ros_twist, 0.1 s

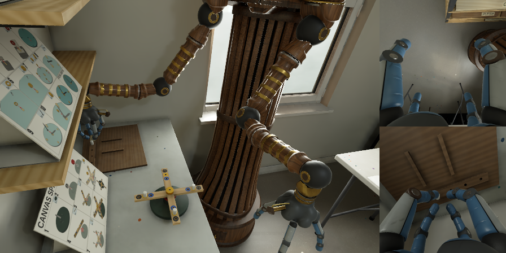R 595 -649 111, -1 1 -100, 95 -30 -1, 34, tips 0 -27 179, 27 0 179, 0 27 179, -27 0 179. L 603 406 138, 0 0 -100, 0 -100 0, 195, tips 0 110 179, 110 0 179, 0 -110 179, -110 0 179. Base. Camera 1212 302 869, -74 -40 -55, -51 85 7

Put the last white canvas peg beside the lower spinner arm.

right_twist: {linear: {x: -0.028, y: -0.097, z: -0.081}, angular: {x: 0.00, y: 0.00, z: 0.00}}
right_gripper: {position: 0.034}
right_thumb: {thumb_x: 0.000, thumb_y: 0.000, thumb_z: 0.000}
right_index: {index_x: 0.000, index_y: 0.000, index_z: 0.000}
right_middle: {middle_x: 0.000, middle_y: 0.000, middle_z: 0.000}
right_ring: {ring_x: 0.000, ring_y: 0.000, ring_z: 0.000}
left_twist: {linear: {x: 0.000, y: 0.000, z: 0.000}, angular: {x: 0.00, y: 0.00, z: 0.00}}
left_gripper: {position: 0.195}
left_thumb: {thumb_x: 0.000, thumb_y: 0.000, thumb_z: 0.000}
left_index: {index_x: 0.000, index_y: 0.000, index_z: 0.000}
left_middle: {middle_x: 0.000, middle_y: 0.000, middle_z: 0.000}
left_ring: {ring_x: 0.000, ring_y: 0.000, ring_z: 0.000}
cmd_vel: {linear: {x: 0.000, y: 0.000}, angular: {z: 0.00}}
